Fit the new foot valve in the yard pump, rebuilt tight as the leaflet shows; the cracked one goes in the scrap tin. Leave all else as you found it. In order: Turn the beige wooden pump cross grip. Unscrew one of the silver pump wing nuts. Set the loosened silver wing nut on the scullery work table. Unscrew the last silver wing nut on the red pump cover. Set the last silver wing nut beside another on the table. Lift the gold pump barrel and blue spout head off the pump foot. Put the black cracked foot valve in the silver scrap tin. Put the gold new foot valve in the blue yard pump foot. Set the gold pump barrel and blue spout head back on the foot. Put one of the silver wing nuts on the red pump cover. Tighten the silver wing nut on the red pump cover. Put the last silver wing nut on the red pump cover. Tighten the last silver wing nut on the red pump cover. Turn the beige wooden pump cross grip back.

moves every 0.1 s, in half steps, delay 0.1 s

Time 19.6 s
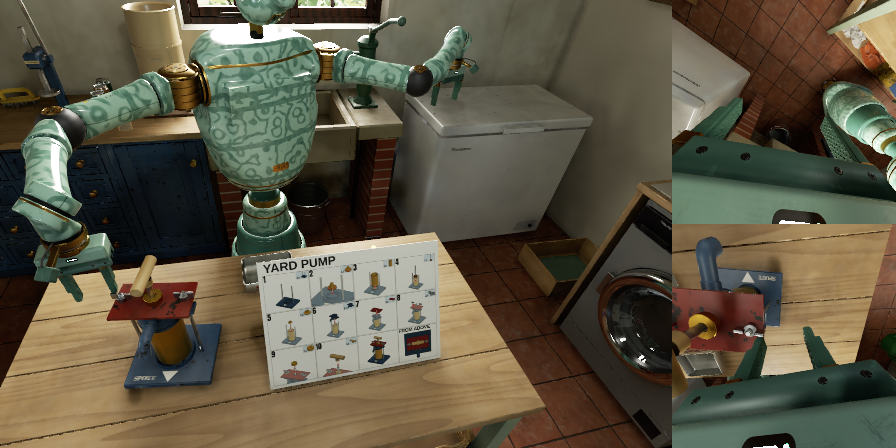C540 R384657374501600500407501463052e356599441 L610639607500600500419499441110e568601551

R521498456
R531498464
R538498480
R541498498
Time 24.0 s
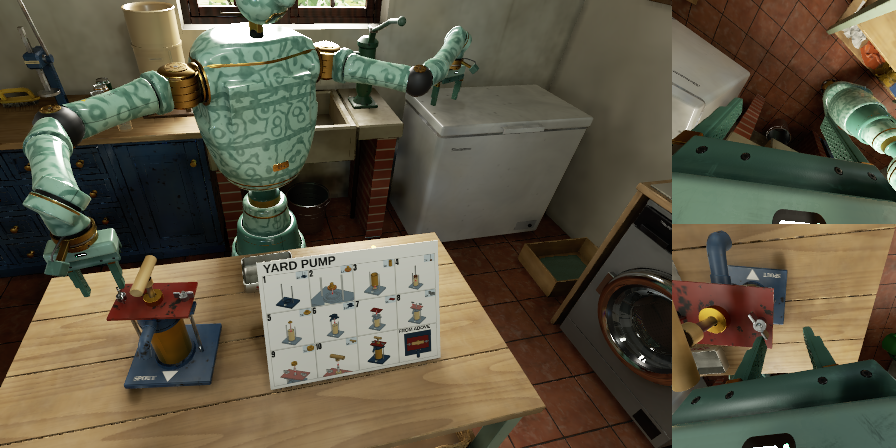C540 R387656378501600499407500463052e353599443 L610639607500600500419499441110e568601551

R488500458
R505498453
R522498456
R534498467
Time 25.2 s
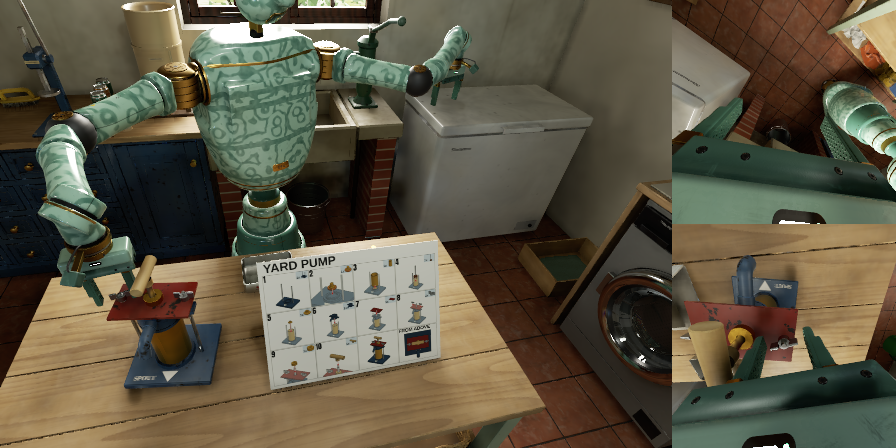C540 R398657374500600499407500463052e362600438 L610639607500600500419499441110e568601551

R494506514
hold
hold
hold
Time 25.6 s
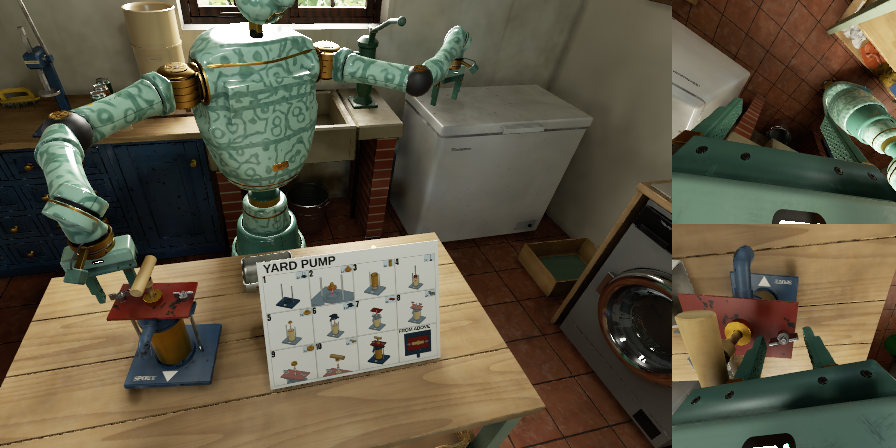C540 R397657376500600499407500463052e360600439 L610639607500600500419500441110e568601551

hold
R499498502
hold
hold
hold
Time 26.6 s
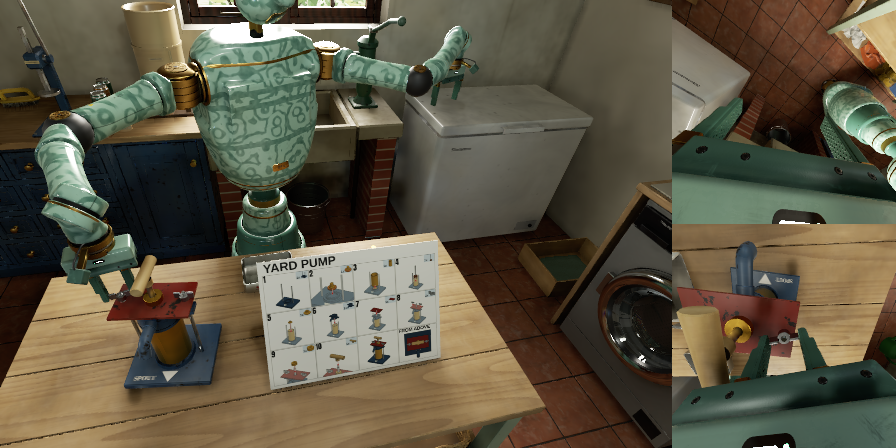C540 R397657376500600501409500459039e360600438 L610639607500600500419500441110e568601551

R498500501500494500500
R500500500500468500500e499494502
R501498502498440501500
R501488502498440501500
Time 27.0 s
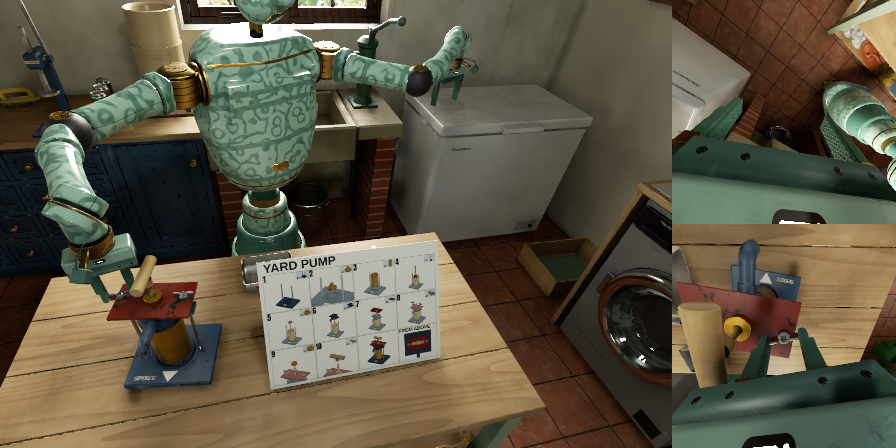C540 R397657376500600500413500450039e360599438 L610639607500600500419500441110e568601551

R499478504500458500500
R498468515500478500500
R497466532
R495478568
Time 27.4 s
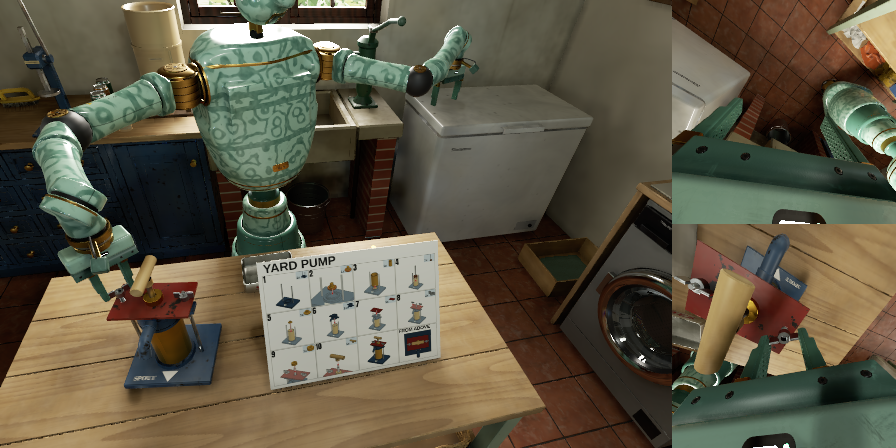C540 R397653377500600499434499425039e357598440 L610638606500600500419500441110e568601551

R491496598
R490516607
R492526607
R494536606504504501500
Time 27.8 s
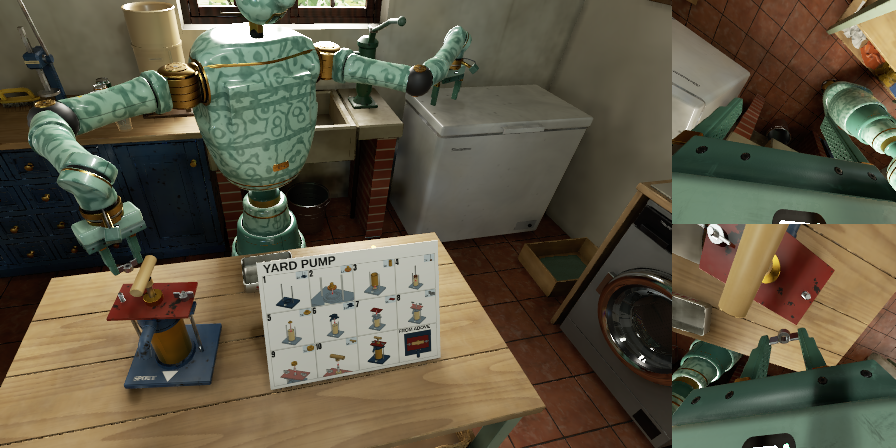C540 R396653396500600499434499425039e344598450 L610639607500600500419500441110e568601551

R495544604504510501500
R498556599502518499500
R499566590502524499500
R502580577502526499500
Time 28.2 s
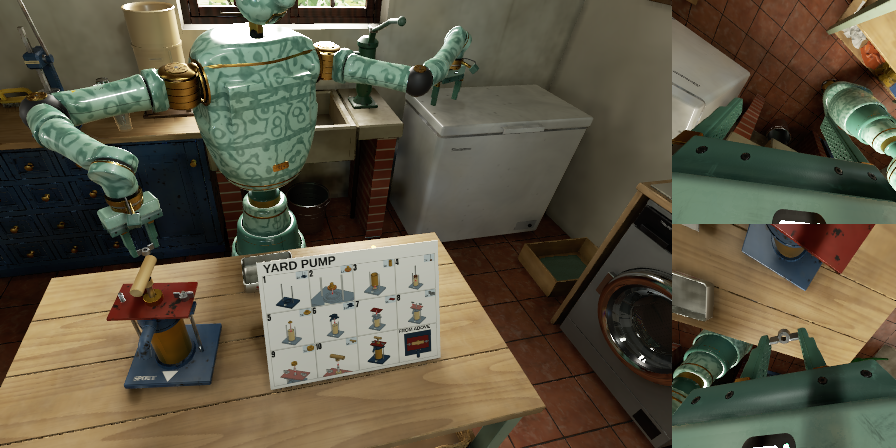C540 R395661414499600499430499429039e337597457 L610639607500600500419499441110e568601551

R504590557502526499500
R508598533499528498500
R510604512499528498500
R511606488499526498500
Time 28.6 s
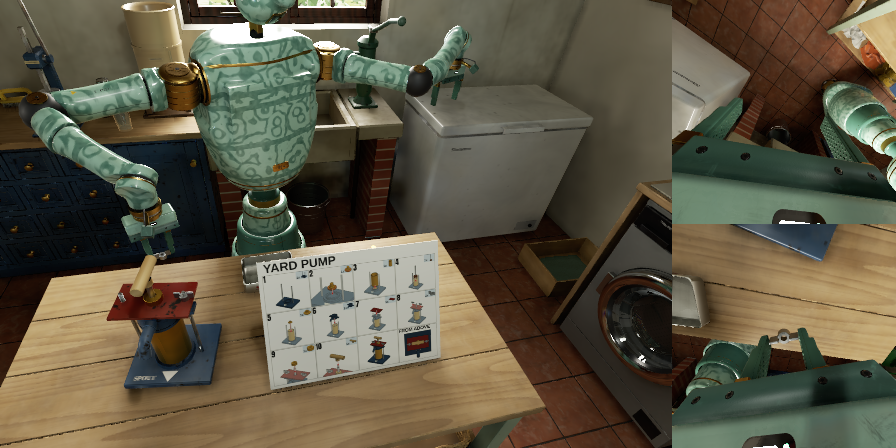C540 R396682427500600500416500446039e338600457 L610639607500600500419499441110e568601551

R514600471500526500500
R513588459500524500500e549532454
R512574455498522499500e550528458
R509556460498516499500
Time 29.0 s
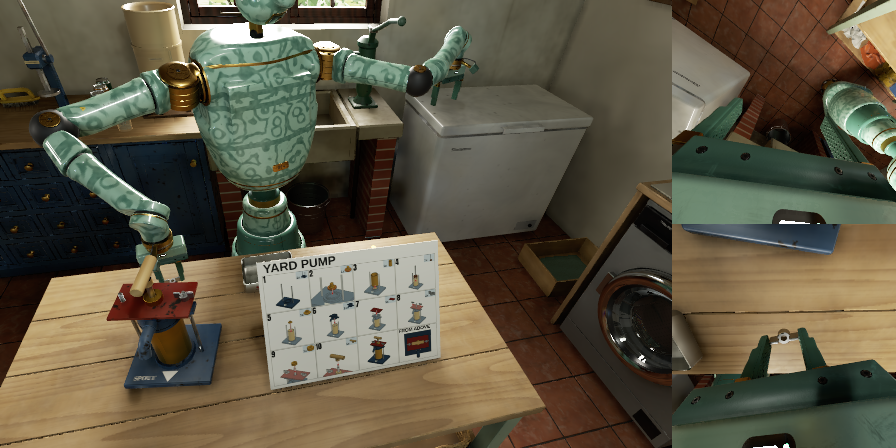C540 R398702421500600502408500462039e348606448 L610639607500600500419499441110e568601551

R505544474498512499500
R502536487
R501528496
R499516498
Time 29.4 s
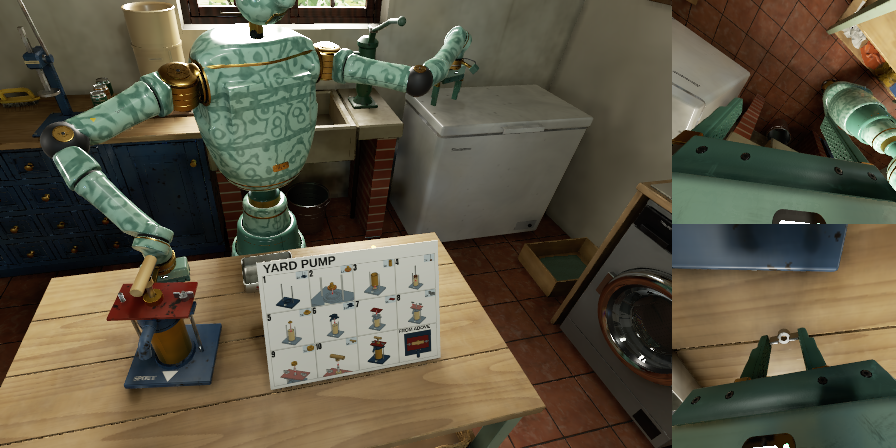C540 R399712417500600501405500468039e352610445 L610639607500600500419500441110e568601551

R500508500500500500522
hold
hold
hold
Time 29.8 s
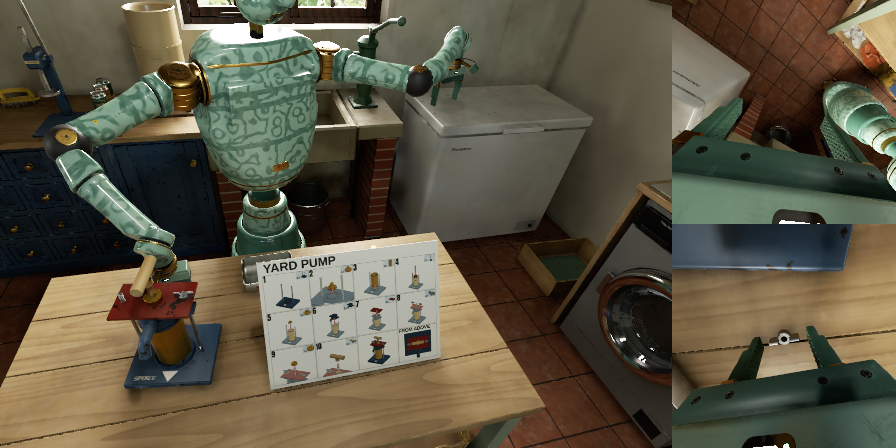C540 R399714417500600501405500468061e353610444 L610639607500600500419500441110e568601551

hold
hold
hold
R515460508
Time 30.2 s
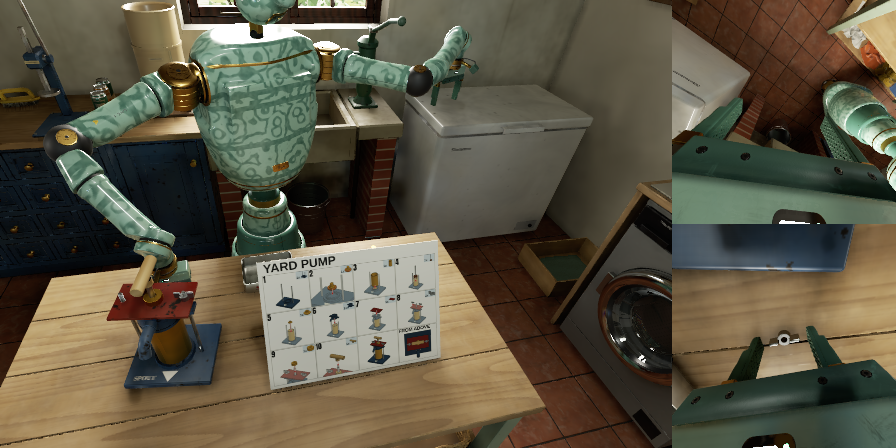C540 R399713417500600500405500468061e353610444 L610639607500600500419499441110e568601551

R532420518
R553406526
R568414532501502502500
R577416527501506502500
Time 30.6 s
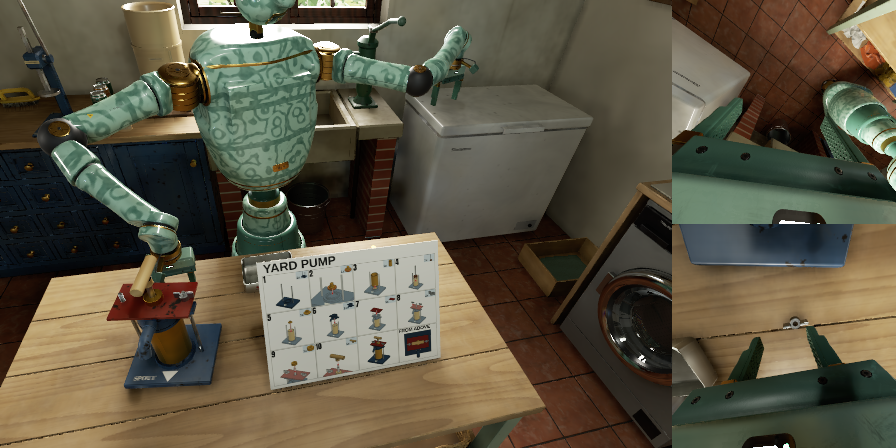C540 R407699420500600500405500468061e351606445 L610639607500600500419500441110e568601551

R579416521502508499491
R576412511502508499500
R573410501502508499500
R569408486502510499500e547470469
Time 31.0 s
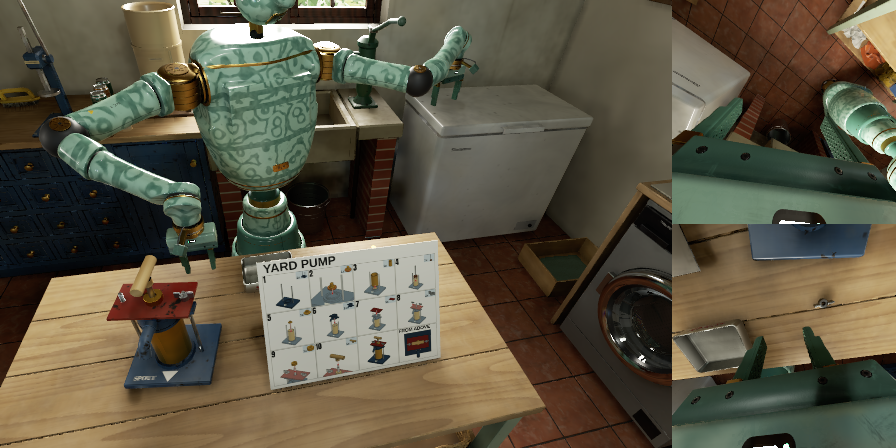C540 R423681424500600500404500474052e357603440 L610639607500600500419500441110e568601551

R560408470502510499500e550464471
R548410450500510500500e547468476
R537416433500508500500
R520428419500508500500
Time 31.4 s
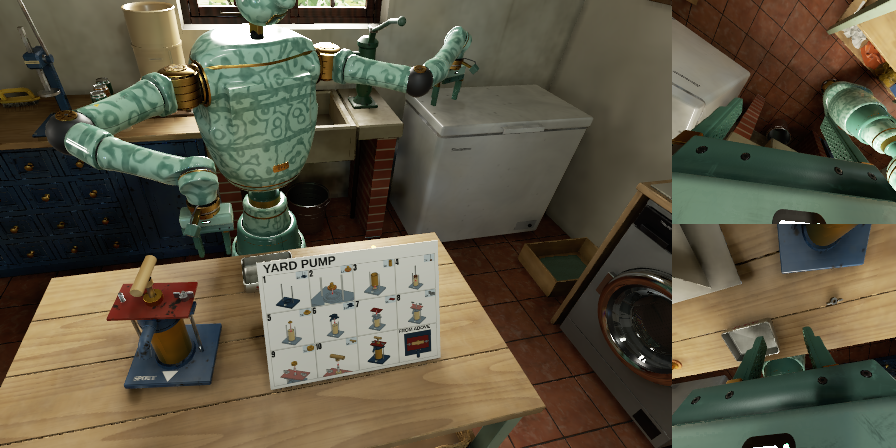C540 R435663416500600500402500481052e367596435 L610639607500600500419500441110e568601551

R506438408500510500500
R493448400500510500500
R483458399500508500500
R474470403498508501500
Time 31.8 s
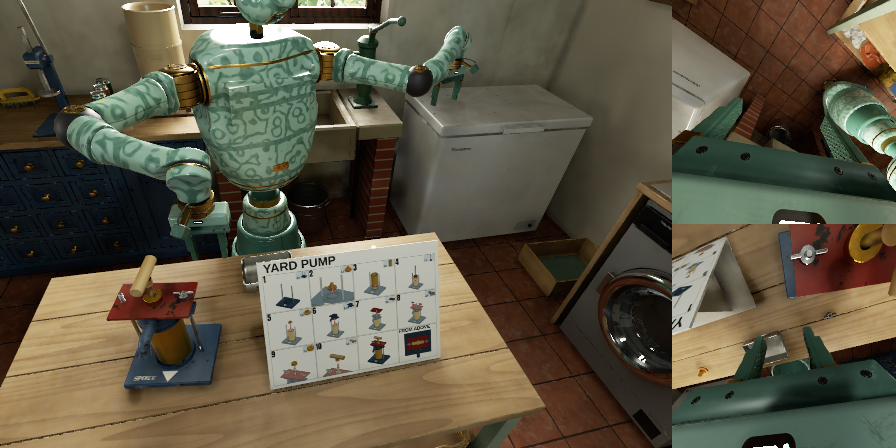C540 R436651396500600501401500487052e374593432 L610639607500600500419500441110e568601551

R468482413498508501500
R466496435498506501500
R467506460498504501500
R478508481
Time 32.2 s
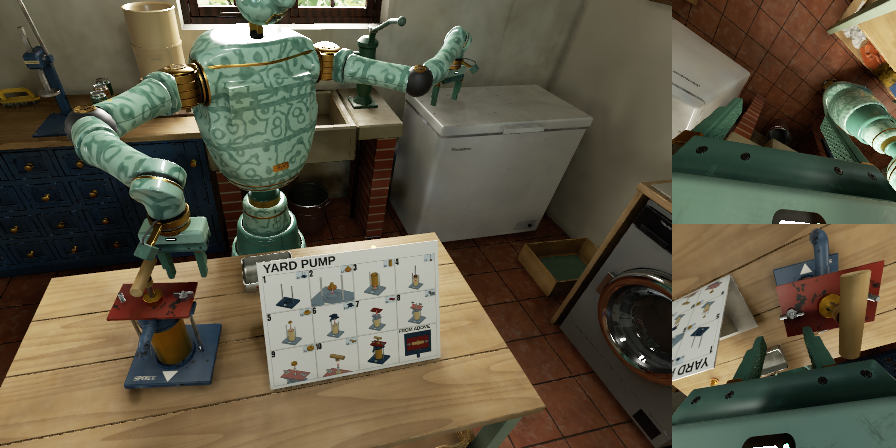C540 R430648380500600501400500492052e379593431 L610639607500600500419500441110e568601551

hold
hold
hold
hold
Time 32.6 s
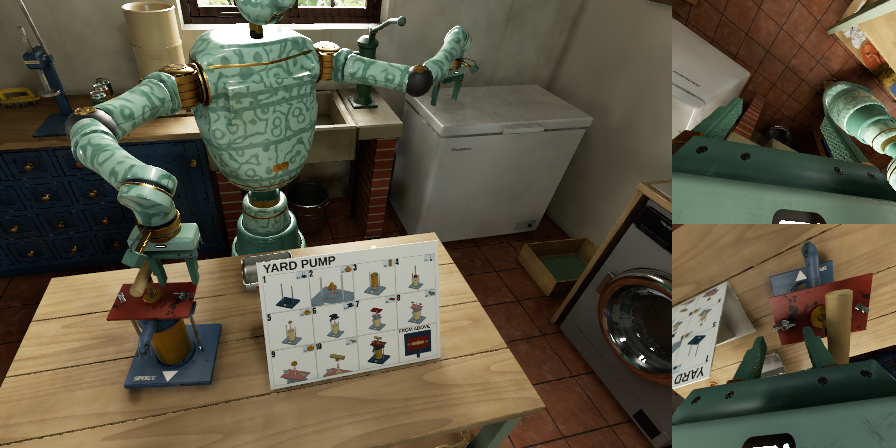C540 R428648379500600500400500492052e378594431 L610639607500600500419499441110e568601551

hold
hold
R499526498499498498500
R499554498
R498556499500498500500
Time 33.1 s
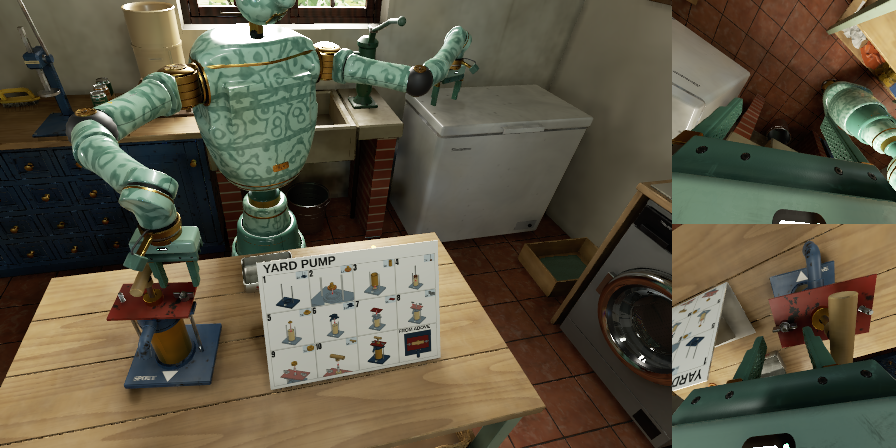C540 R428654379500600500400500492052e378596431 L610639607500600500419499441110e568601551

R499536498
R500516500
hold
hold
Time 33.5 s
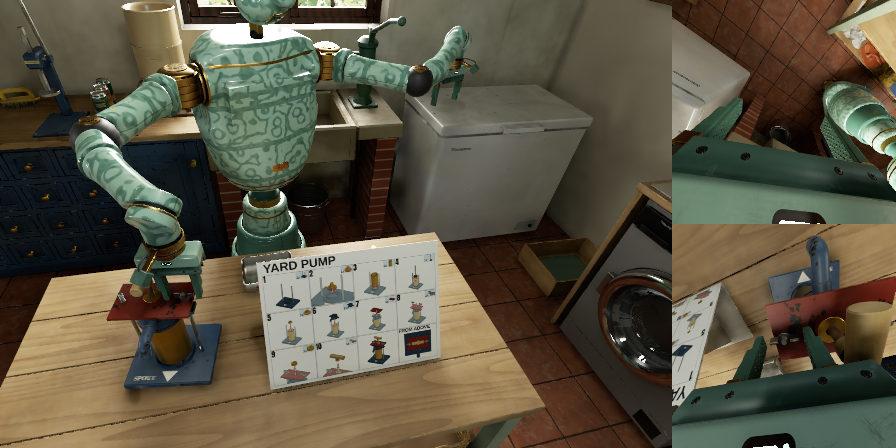C540 R428659378500600500400500491052e379598431 L610639607500600500419499441110e568601551

R498500501500500500460
R498500501500500500460
R500500500500500500461
hold
R500500500500494500500
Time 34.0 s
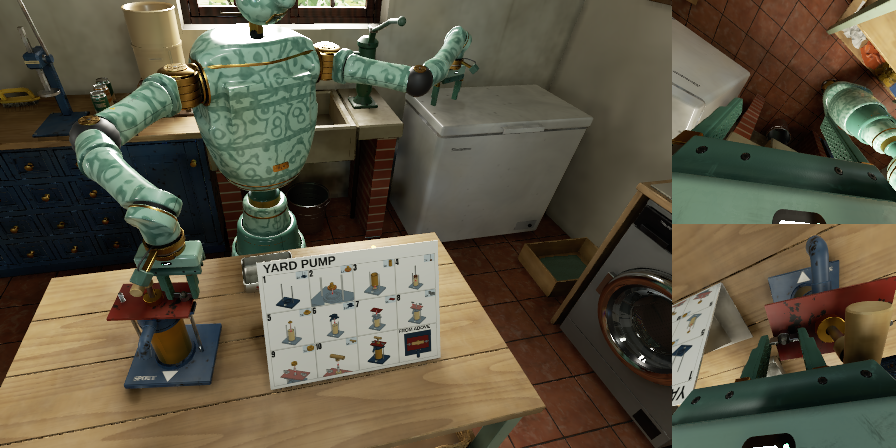C540 R428659378500600500400500491039e379598431 L610639607500600500419499441110e568601551

R500500500500466500500e502496499
R500500500498442501500
R500500500498454501500
R500500500500480500513
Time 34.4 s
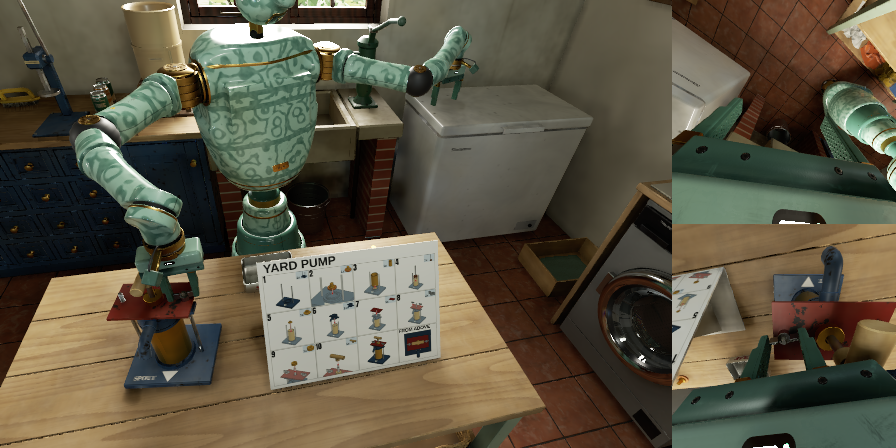C540 R428659378500600500407500464039e379598431 L610639607500600500419500441110e568601551

R500500500500496500500
hold
hold
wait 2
R492494521
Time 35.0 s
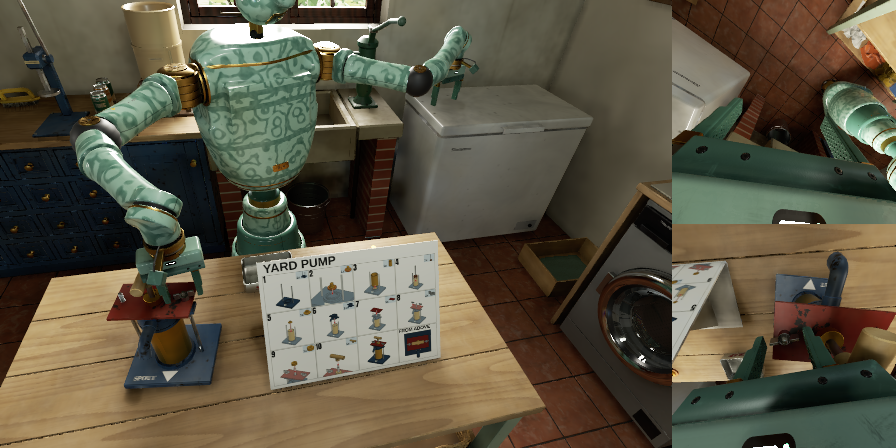C540 R428659378500600500408500462052e379599431 L610639607500600500419500441110e568601551

R488490537
R500492535
R516496518
R520498490
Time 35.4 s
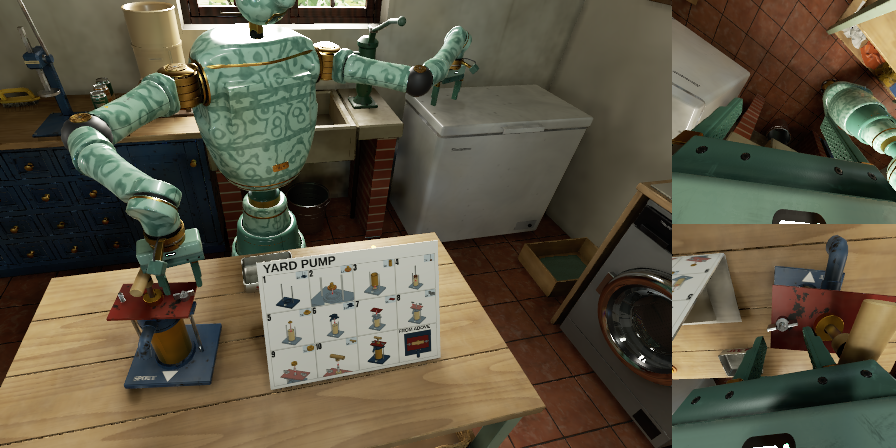C540 R428658384500600500408500462052e374598432 L610638607500600500419500441110e568601551

R515500466
R517500458
R526500461
R536498475
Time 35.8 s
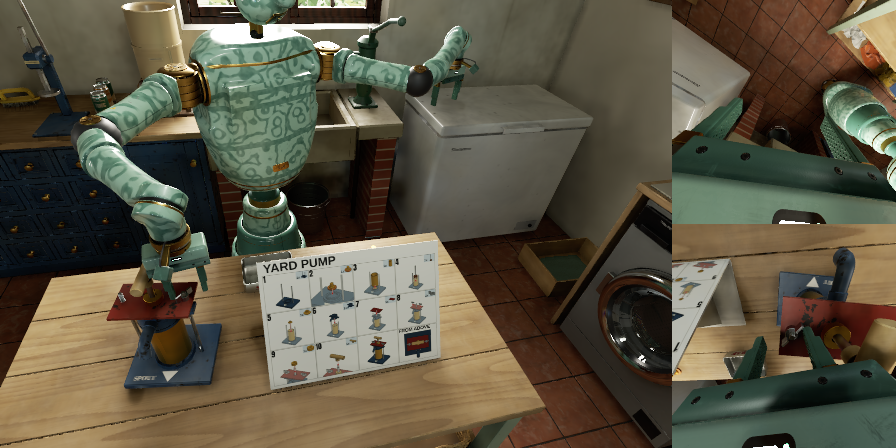C540 R431658378500600501407500462052e384599430 L610639607500600500419500441110e568601551

R541498492
R537496514
R529498529
R514498542
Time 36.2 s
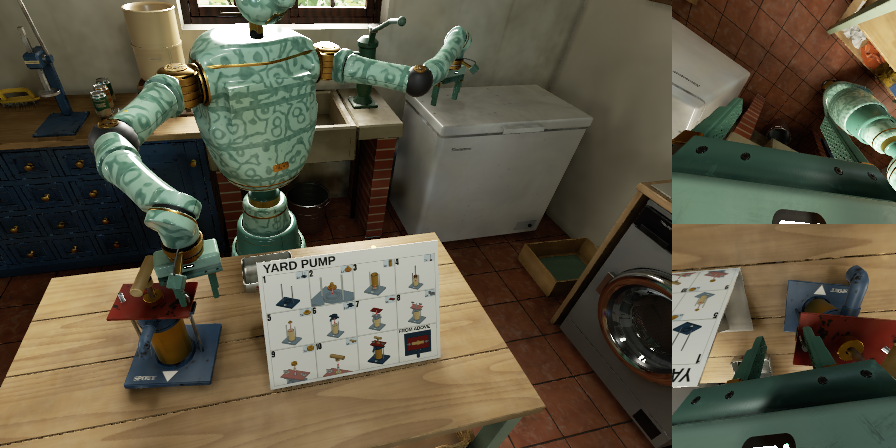C540 R438658376500600501407500462052e389599429 L610639607500600500419500441110e568601551

R498498549e460490506
R480498545
R468498539
R458498521
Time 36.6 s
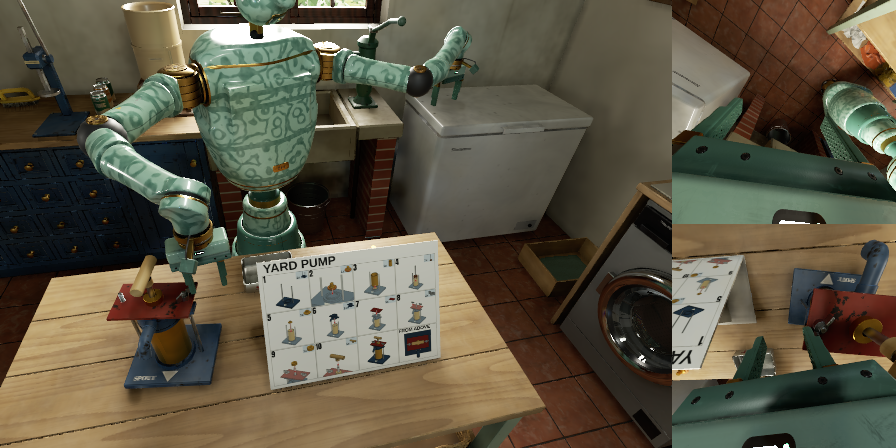C540 R438657386500600500408500462052e379597431 L610639607500600500419499441110e568601551

R457500502
R465500481
R473500466
R489500455
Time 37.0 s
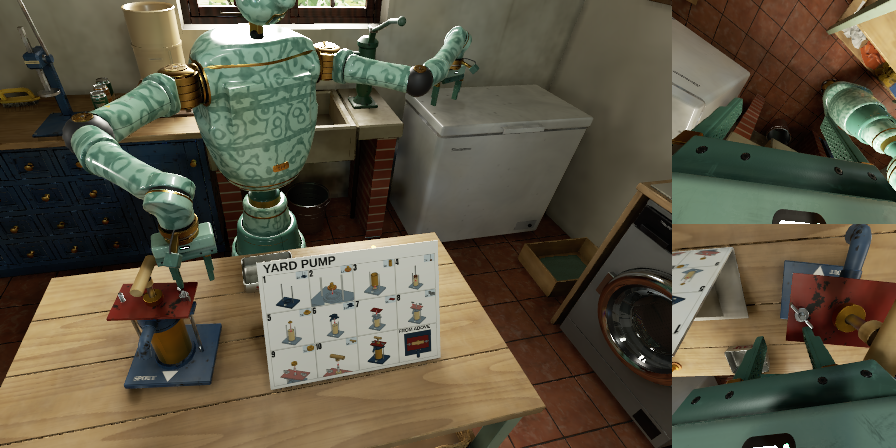C540 R431657385501600500408501462051e376598432 L610639607500600500419499441110e568601551

R505500453
R524498460
R535498471
R541498490
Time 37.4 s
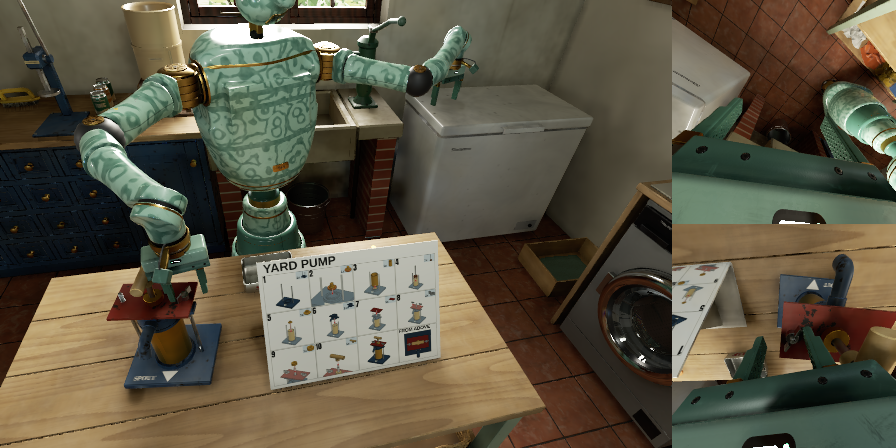C540 R432657377500600501407500462052e383598430 L610639607500600500419500441110e568601551

R542498507
R532498524
R522498539
R502498549
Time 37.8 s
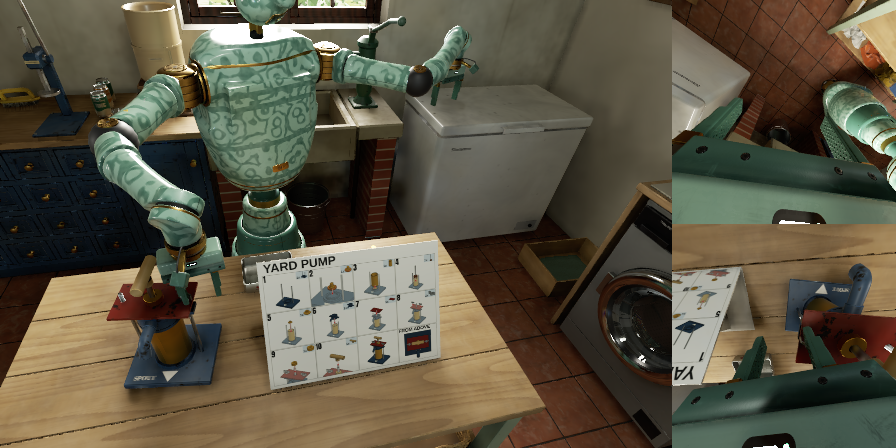C540 R440657378500600500407500462052e387598429 L610639606500600500419500441110e568601551

R485498548e451490510
R472498539
R462498526
R457500504
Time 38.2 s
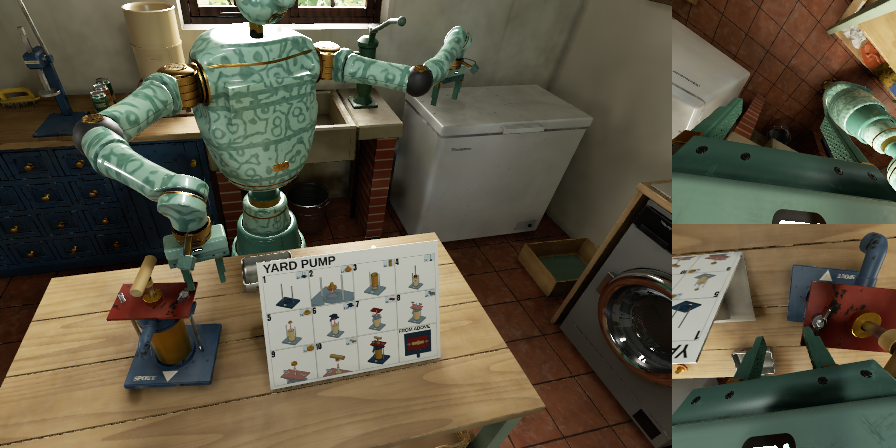C540 R437657387500600500408500462051e378597431 L610639607500600500419499441110e568601551

R461500487
R472500469
R484500459
R503500453
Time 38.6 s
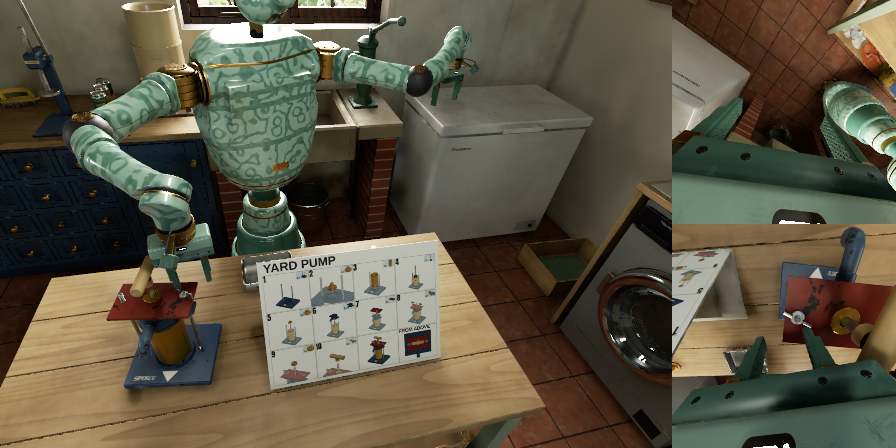C540 R430657385501600500408501462051e376597432 L610639607500600500419499441110e568601551

R520500455
R534498465
R541498482
R539498505
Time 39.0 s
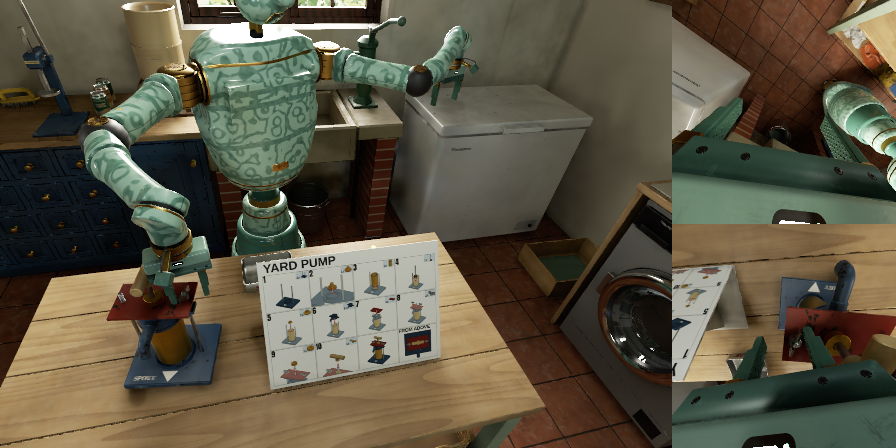C540 R434657375500600501407500462052e388598429 L610639606500600500419500441110e568601551

R534498523
R523498537
R510498547
R489498549
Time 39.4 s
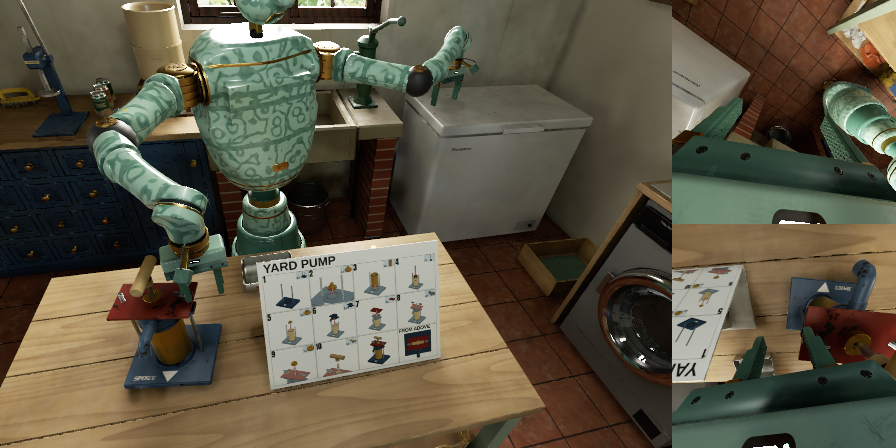C540 R440657380500600500408500462052e386598430 L610639606500600500419500441110e568601551

R475498543e449490511
R462498528
R457498510
R460500491
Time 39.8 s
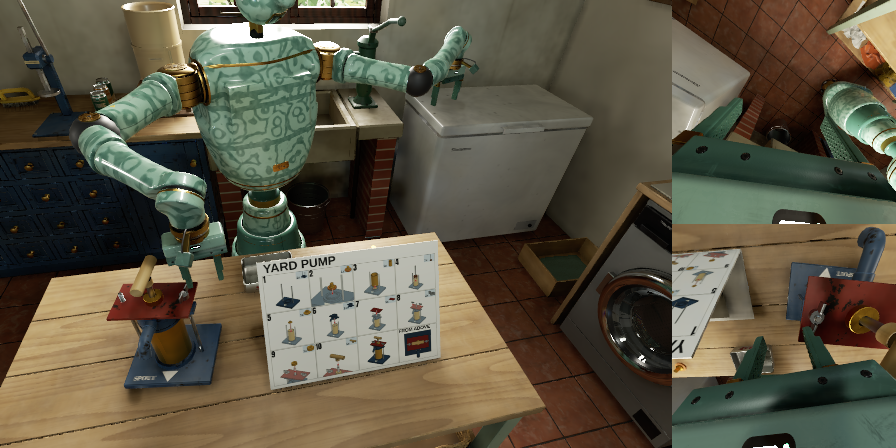C540 R435657388501600500408500462051e376597432 L610639607500600500419499441110e568601551

R467500474
R482500459
R499500452
R516500456
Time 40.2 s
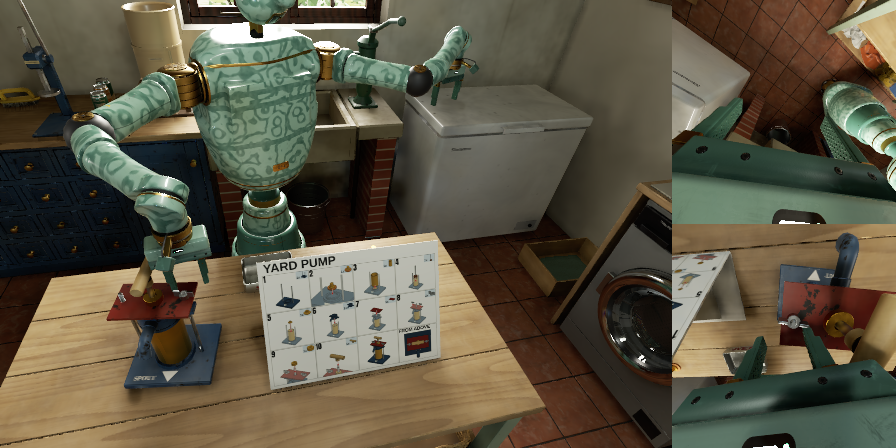C540 R430657382500600501408501462051e379597431 L610639607500600500419499441110e568601551

R529498462
R538498480
R541498498
R536498516
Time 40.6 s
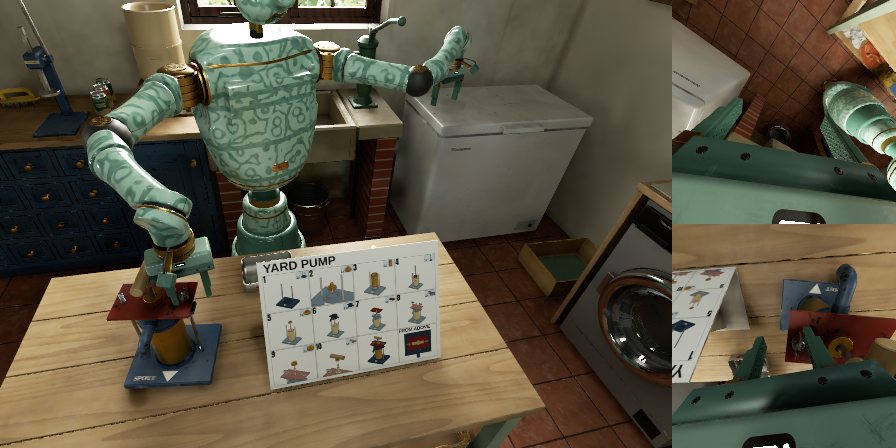C540 R435657375500600501407500462052e387598430 L610639606500600500419500441110e568601551

R528498531
R511498545
R494498550
R476498545
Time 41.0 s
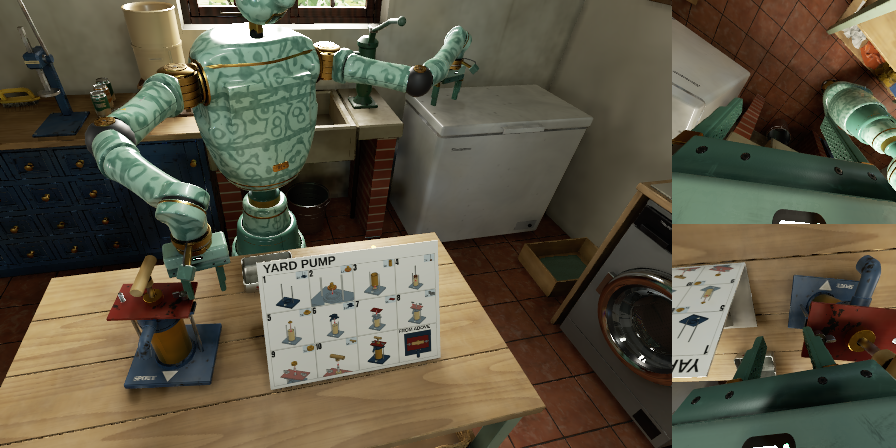C540 R440657382500600500408500462052e384598430 L610639606500600500419499441110e568601551

R466498535
R458498514e461492509
R459500495
R466500477
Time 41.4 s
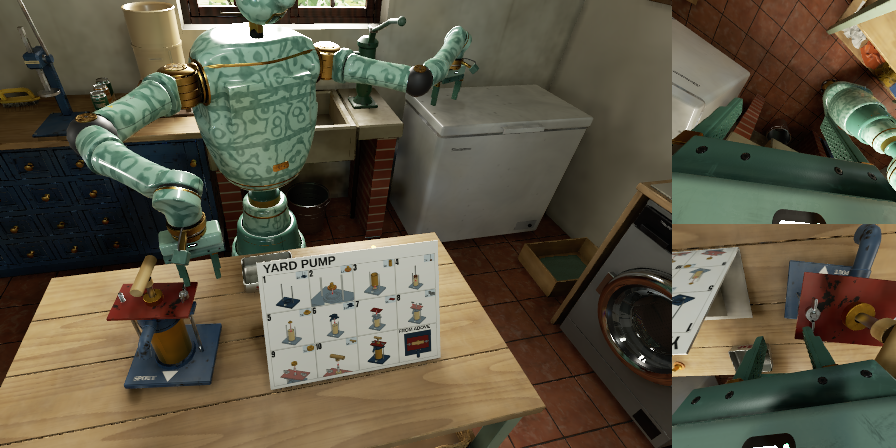C540 R433656387501600500408500462051e375597432 L610639607500600500419499441110e568601551

R473500466
R475500470
R477500480
R489504483
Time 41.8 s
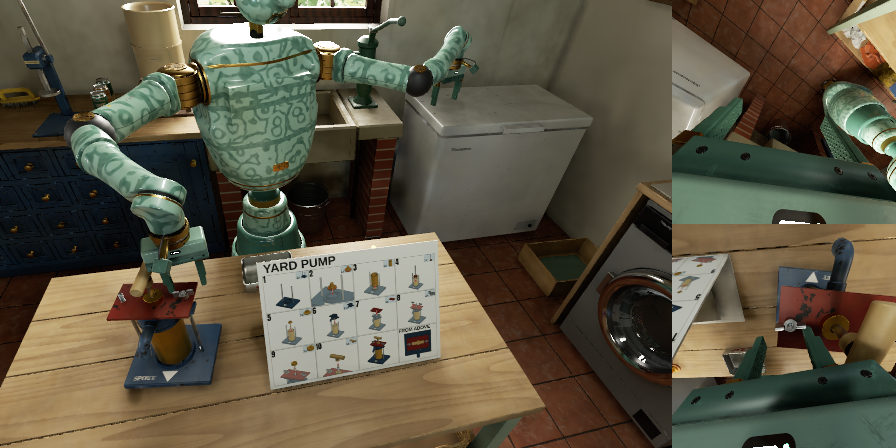C540 R428657382500600501408501462052e376597432 L610639607500600500419500441110e568601551

R501506481
R507506488
R505502494
hold
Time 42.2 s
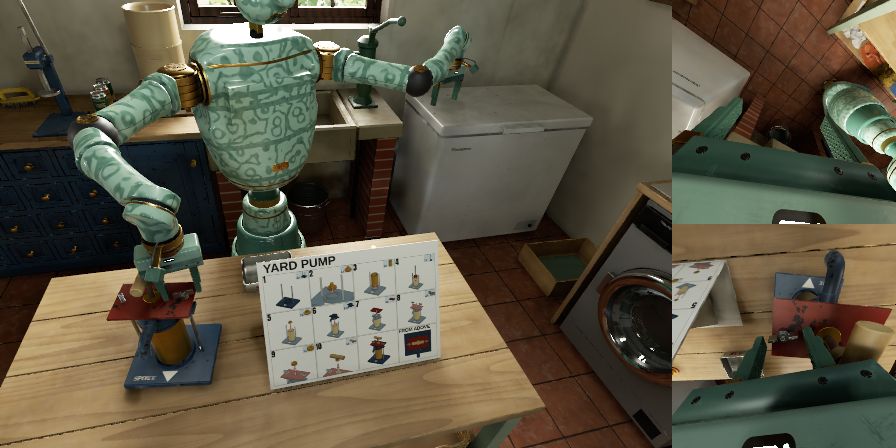C540 R428658379500600501408500462052e378598431 L610639607500600500419499441110e568601551

hold
hold
hold
hold
R498498501500498500500
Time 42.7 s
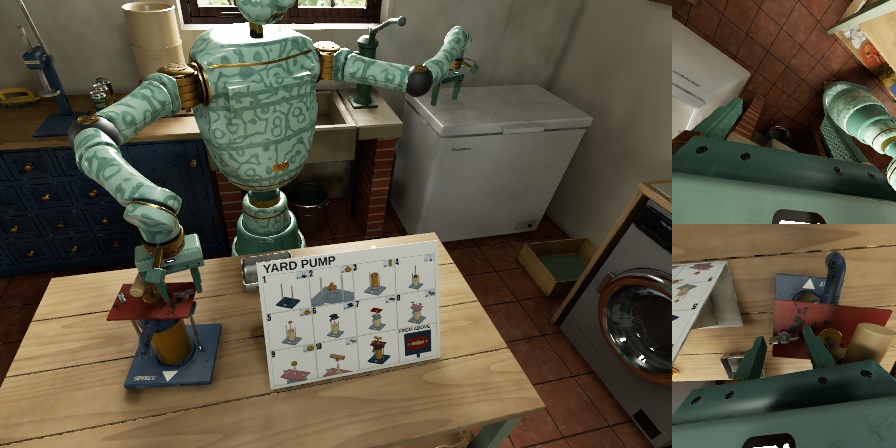C540 R428658378500600500408500462052e378598431 L610639607500600500419499441110e568601551

R500498500498496501460
R500500500498498501460
R500500500500498500460
R498500501500500500490
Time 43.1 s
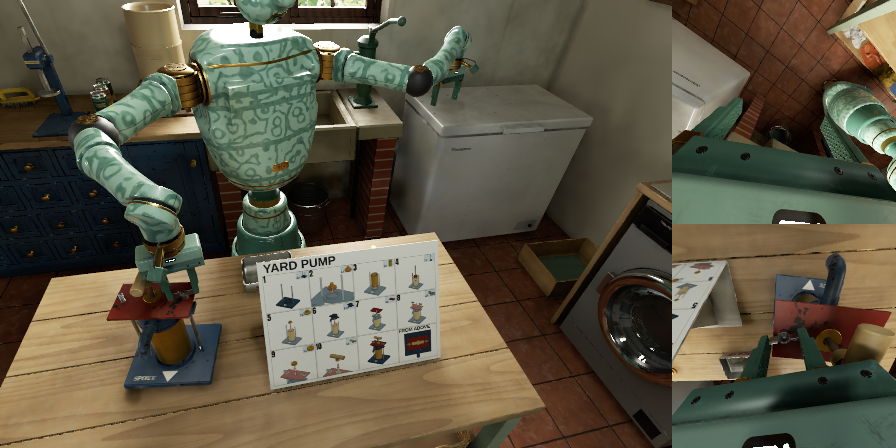C540 R428658378500600500408500460039e378598431 L610639607500600500419499441110e568601551

R500500500500494500490
R500500500500466500490
R498498501500440500500
R498490501498442501500
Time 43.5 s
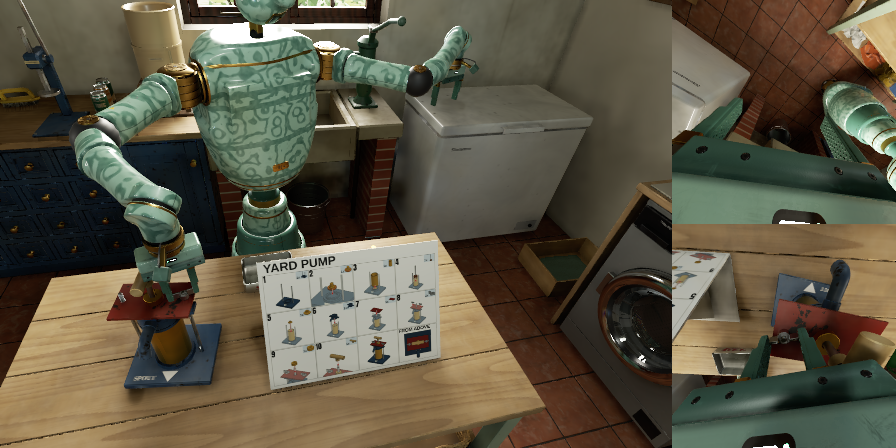C540 R428658378500600500419500441039e378599431 L610639607500600500419499441110e568601551

R499480502498458501500
R498470513
R496466530500500500500
R490482565502516499500
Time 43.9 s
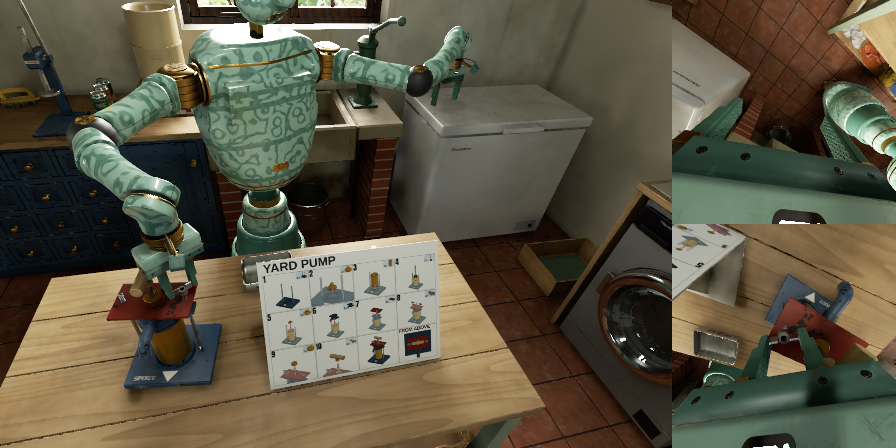C540 R428653380500600499431499428039e375597432 L610639606500600500419500441110e568601551

R484506594504526499500e436490523
R482530603504530499500
R486544600504530499500
R486558596502530501500
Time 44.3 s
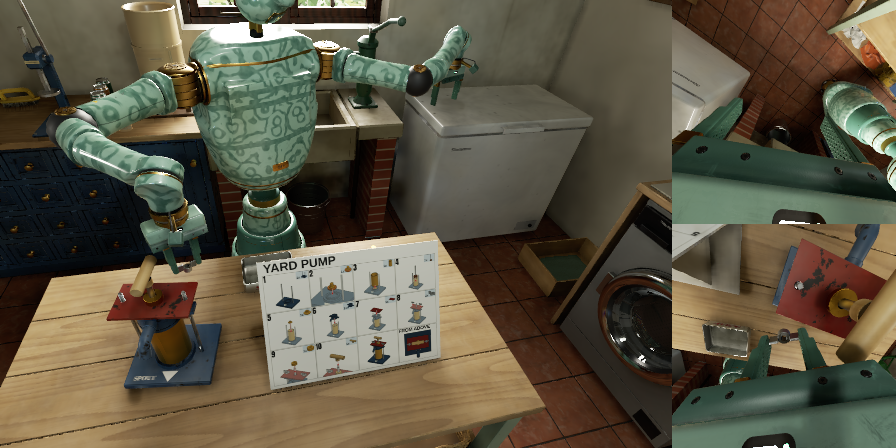C540 R424657400500600499418500442039e362597437 L610639607500600500419499441110e568601551

R487566589502530501500
R486576581502532499500
R489584568502530499500
R489594553502524499500
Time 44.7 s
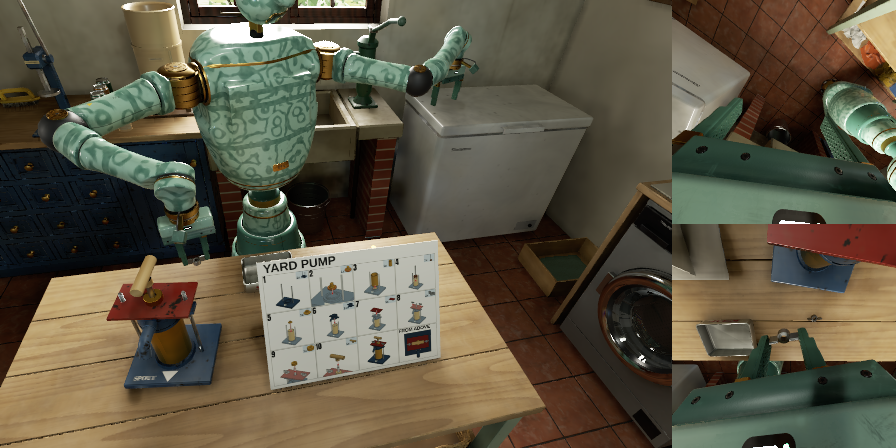C540 R422672417500600500408500461039e356601441 L610639607500600500419499441110e568601551

R493600540500518500500
R495604524499510498500
R497606511
R497598497e526528488
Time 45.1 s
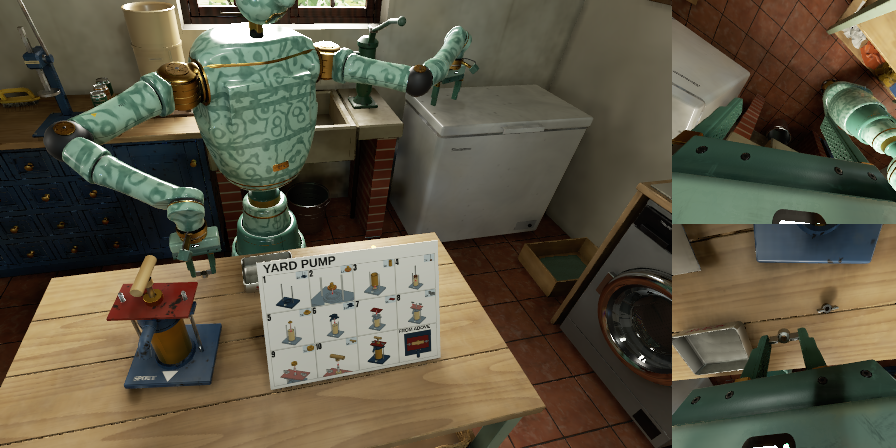C540 R421691422500600500405500469039e357606441 L610639607500600500419499441110e568601551

R500588492e530528487
R499566490
R498550494
R499538496
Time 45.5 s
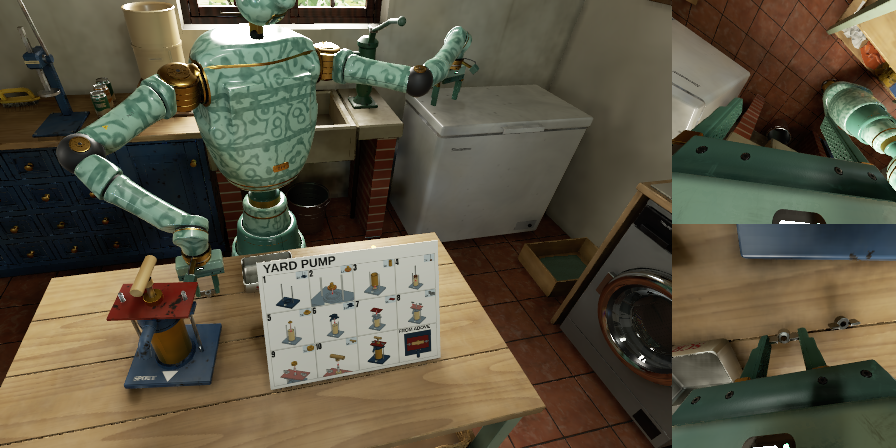C540 R420709421500600500405500469039e363613439 L610639607500600500419500441110e568601551

R501532498
R500518500
R500508500500500500522
hold
